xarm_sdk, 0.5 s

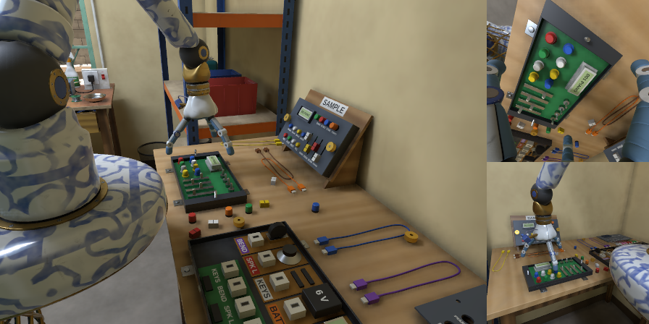R 366 320 82, 5 -8 -100, 100 1 5, 142, tips 0 -98 137, 86 49 136, -85 49 136. Base. Camera 200 -479 426, 30 85 -43, 95 -32 1
arm.set_servo_cartesian([365.9, 319.6, 81.6, 177.1, 4.5, 90.5])
arm.set_gripper_position(850)
arm.move_thumb(0.0, -97.9, 136.6)
arm.move_index(85.5, 49.4, 136.2)
arm.move_middle(-85.3, 49.2, 136.3)
base.move(0.0, 0.0, 0.0)

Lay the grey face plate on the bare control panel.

arm.set_servo_cartesian([430.4, 179.8, 81.8, 177.2, 4.6, 90.5])
arm.move_thumb(0.0, -89.8, 141.6)
arm.move_index(75.3, 43.5, 143.2)
arm.move_middle(-75.7, 44.0, 142.6)
